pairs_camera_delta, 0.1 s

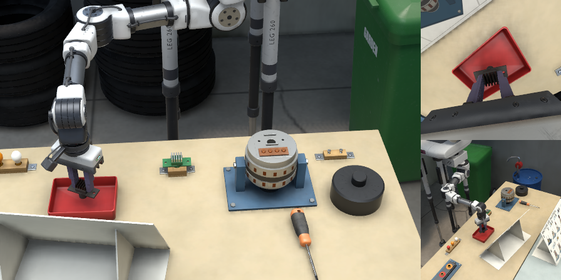R -309 107 1661, 0 74 67, -93 -25 28, 29. Base. Camera 1261, 0 -74 -67

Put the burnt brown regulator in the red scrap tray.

position x=+0 y=+12 z=+9 rotation rx=-0.5 ry=+0.4 rz=+0.2 grip=-29 | base forward=+0 left=+0 turn_left=+0.0
